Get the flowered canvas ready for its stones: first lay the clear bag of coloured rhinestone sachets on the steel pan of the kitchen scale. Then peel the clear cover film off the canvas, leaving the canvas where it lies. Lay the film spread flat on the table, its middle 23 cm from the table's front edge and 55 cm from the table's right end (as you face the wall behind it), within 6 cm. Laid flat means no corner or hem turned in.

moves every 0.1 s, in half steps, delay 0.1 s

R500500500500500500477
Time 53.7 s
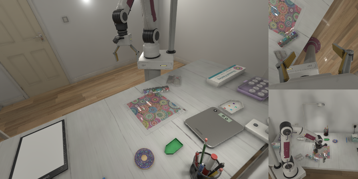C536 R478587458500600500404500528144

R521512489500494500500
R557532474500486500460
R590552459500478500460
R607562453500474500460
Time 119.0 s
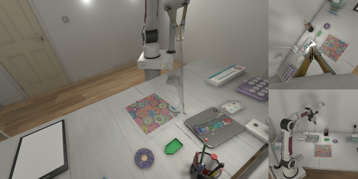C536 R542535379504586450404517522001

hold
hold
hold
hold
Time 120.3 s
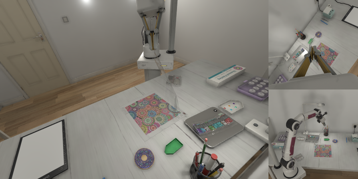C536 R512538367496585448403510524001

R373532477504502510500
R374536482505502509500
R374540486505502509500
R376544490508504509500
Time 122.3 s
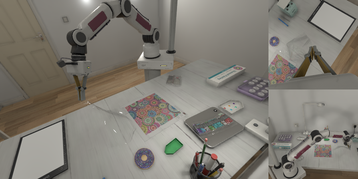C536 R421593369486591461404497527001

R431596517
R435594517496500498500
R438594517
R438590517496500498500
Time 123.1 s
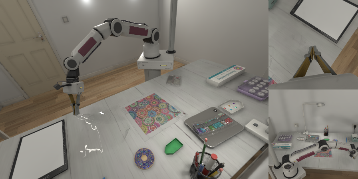C536 R400623375489591459404500527001

R461566512
R472548508497500499500
hold
hold
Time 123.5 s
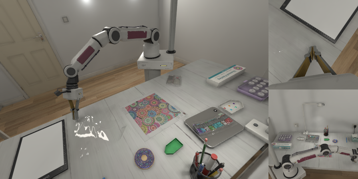C536 R393634377489590458404501527001

hold
hold
R500496500500500500532
R500494500
hold
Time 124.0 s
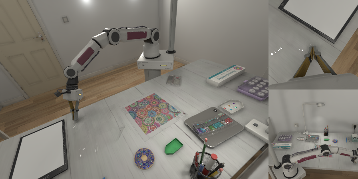C536 R392635377489590457404501527001

R500492500
R499472503
R501446506
R518428506503500501500
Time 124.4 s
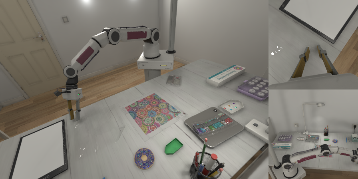C536 R392633377489590457404501527034

R542426503506500499496
R576438493511500498500
R600452487515500498493
R618462481516500499500
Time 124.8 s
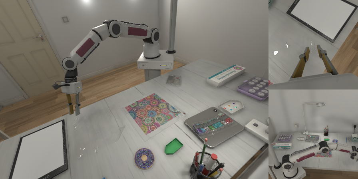C536 R398622377489591459404500527034

R624466480519500500490
R627468481519500500500
R627468481518500498492
R625468482518502498500
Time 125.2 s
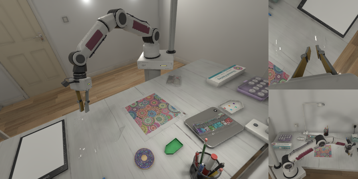C536 R417616374489594468404498527024

R618468481516502499500
R584478488513500499500
R545488493
hold
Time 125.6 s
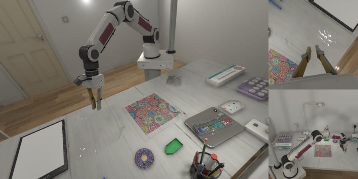C536 R437611372488597477404495527020

hold
R500500500
hold
R483512499496500500500
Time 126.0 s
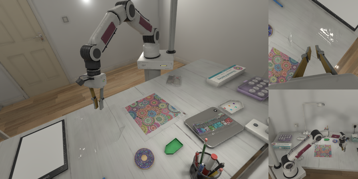C536 R439610371489597478404495527020

R451532497488500500500
R420554496484502501500
R403564494479502501500
R398568495479502501500
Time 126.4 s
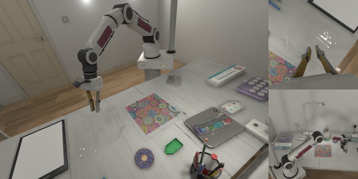C536 R430616371489596473404497527020

R396568496478500502500
R403564499480500503500
R409554505482500502500
R420540507485500502500
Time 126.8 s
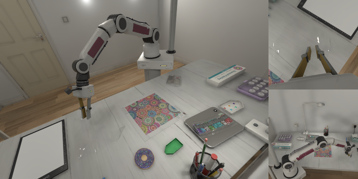C536 R414627370489592462404500528020

R427530515489500502500
R435524517492500502500
R441520518495502503500
R445518517495502503500
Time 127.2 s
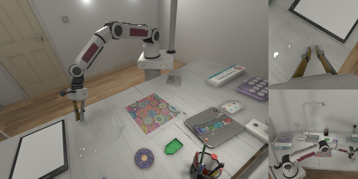C536 R402632372488589457404501528020

R449516517
R452516518497500502500
R457514515
R467512511
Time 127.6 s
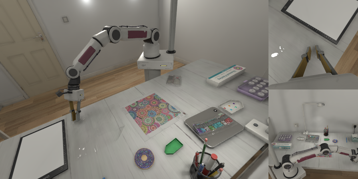C536 R393635375487588455404500528020

R478510506
R490510504
hold
hold
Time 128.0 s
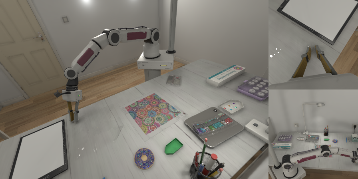C536 R390636376487588455404500528020

R500502500
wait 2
R510472496502500499500
R523444491503500498500
R552426477508500498500
R579432465511500498500
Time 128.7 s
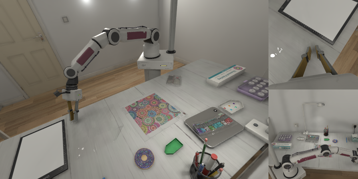C536 R391633376487588455404500528020

R603444458512500497500
R613454454512500497500
R617462454511500495500
R620472454511500495500
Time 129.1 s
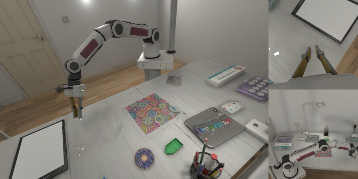C536 R406623370488591460404500528020

R623484455511500495500
R624492454510500496500
R624500454510500496500
R618500455508500498500
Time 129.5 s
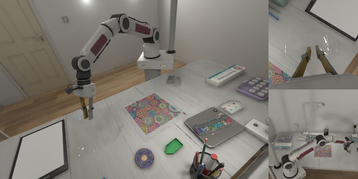C536 R426619362490594466404500529020

R584502469
R546500483503498498500
hold
hold
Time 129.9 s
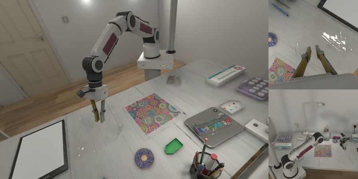C536 R441619356491595470404500529020

hold
hold
hold
R538500486
R579498472
